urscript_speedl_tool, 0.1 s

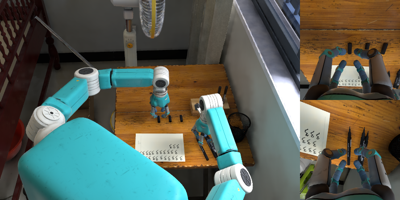R 221 1047 763, 0 100 -1, 90 0 -44, 30, tips 0 -21 123, 22 0 123, 0 22 123, -22 0 124. L 41 1053 911, 0 100 0, 67 0 74, 30, tips 0 22 123, 21 0 123, 0 -21 123, -22 0 123. Base. Camera 1773, 0 73 68, 100 0 0

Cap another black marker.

speedl(in_tool([-0.013, 0.008, 0.114, 0.04, -0.01, 0.09]), a=5) # right
rq_move(195) # right
set_thumb([0.000, 0.000, 0.000]) # right
set_index([0.000, 0.000, 0.000]) # right
set_middle([0.000, 0.000, 0.000]) # right
set_ring([0.000, 0.000, 0.000]) # right
speedl(in_tool([-0.005, 0.002, 0.122, 0.00, 0.00, 0.00]), a=5) # left
rq_move(195) # left
set_thumb([0.000, 0.000, 0.000]) # left
set_index([0.000, 0.000, 0.000]) # left
set_middle([0.000, 0.000, 0.000]) # left
set_ring([0.000, 0.000, 0.000]) # left
set_base([0.000, 0.000, 0.00])
